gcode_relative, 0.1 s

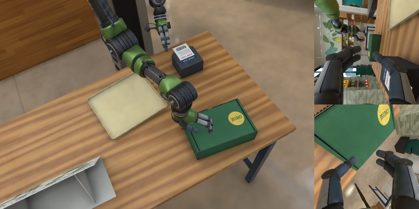R 685 -151 143, 42 39 -82, 61 55 58, 44, tips 0 -31 145, 12 30 146, -12 30 146. L 260 7 161, 87 -48 -9, -8 4 -100, 27, tips 0 22 146, 12 -21 147, -12 -21 147. Base. Camera 1043 -515 1141, -47 25 -84, 60 79 -10

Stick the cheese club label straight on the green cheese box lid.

T1 G91 G1 X-0.3 Y-14.5 Z0.1 A-0.3 B-0.2 C-0.9 S44.4
M100 (base) -3.8 2.5 1.1
